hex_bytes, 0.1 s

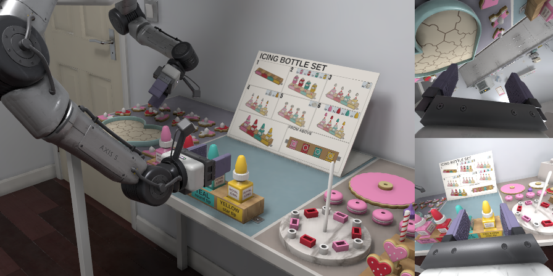R 13 402 872, 71 2 71, 71 0 -71, 60. L -163 430 1389, -53 64 -56, 14 -59 -80, 94. Base. Camera 570, 0 38 93, 100 0 0

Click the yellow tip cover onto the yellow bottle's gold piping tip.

8128007EF8008008005C7800800800800800800000800800800
